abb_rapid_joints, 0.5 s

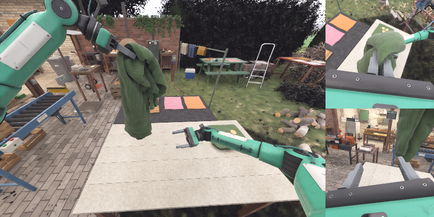R joints 57 46 -84 86 -9 61 -130, 552 -101 329, -18 98 2, 94 17 29, 78. L joints 100 41 -61 92 112 -72 -11, 625 99 776, 29 -77 -58, -94 -35 0, 7. Torso joints 855. Base. Head -2 36. Camera 144 -4 861, 81 -3 -59, -4 -100 0
T_ROB_R: MoveAbsJ [56.7,46.0,-83.7,85.6,-9.4,60.8,-129.9], vmax, fine, tool0;
T_ROB_R: g_MoveTo 78.0;
T_ROB_L: MoveAbsJ [100.4,40.7,-60.7,91.7,111.9,-71.5,-11.1], vmax, fine, tool0;
T_ROB_L: g_MoveTo 7.0;
Set_torso [854.6];
Set_base [0.0,0.0,0.0];
Set_head [-2.3,36.1];

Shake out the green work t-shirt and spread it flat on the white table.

T_ROB_R: MoveAbsJ [46.6,38.6,-78.5,77.0,3.8,61.4,-134.3], vmax, fine, tool0;
T_ROB_R: g_MoveTo 72.0;
T_ROB_L: MoveAbsJ [100.5,40.7,-60.7,91.7,111.9,-71.5,-11.0], vmax, fine, tool0;
T_ROB_L: g_MoveTo 6.0;
Set_base [-0.1,-0.1,0.0];
